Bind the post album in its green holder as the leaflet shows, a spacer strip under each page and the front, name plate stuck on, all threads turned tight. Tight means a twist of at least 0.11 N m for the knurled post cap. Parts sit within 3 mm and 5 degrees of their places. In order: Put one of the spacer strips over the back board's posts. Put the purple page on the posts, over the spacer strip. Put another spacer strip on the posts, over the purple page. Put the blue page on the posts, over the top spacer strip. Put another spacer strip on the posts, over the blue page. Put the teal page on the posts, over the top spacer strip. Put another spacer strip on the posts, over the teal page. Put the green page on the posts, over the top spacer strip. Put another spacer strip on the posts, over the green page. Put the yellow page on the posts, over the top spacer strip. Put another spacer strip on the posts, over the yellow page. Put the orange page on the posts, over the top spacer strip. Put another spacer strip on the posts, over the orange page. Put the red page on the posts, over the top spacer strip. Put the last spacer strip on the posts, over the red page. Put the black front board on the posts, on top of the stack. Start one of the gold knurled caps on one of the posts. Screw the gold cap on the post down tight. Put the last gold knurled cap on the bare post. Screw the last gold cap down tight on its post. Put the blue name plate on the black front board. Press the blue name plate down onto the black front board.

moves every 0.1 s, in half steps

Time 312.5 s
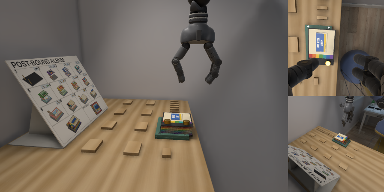C514 R546522417500600500599500487069t500453677i515545678m485545678e639419471

hold
hold
hold
hold
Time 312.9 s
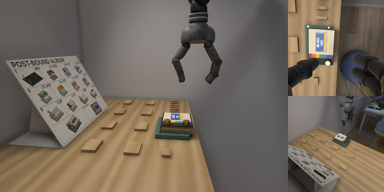C514 R546522417500600500599500487069t500453677i515545678m485545678e639419471

hold
hold
hold
hold
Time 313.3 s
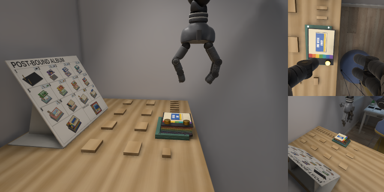C514 R546522417500600500599500487069t500453677i515545678m485545678e639419471

done
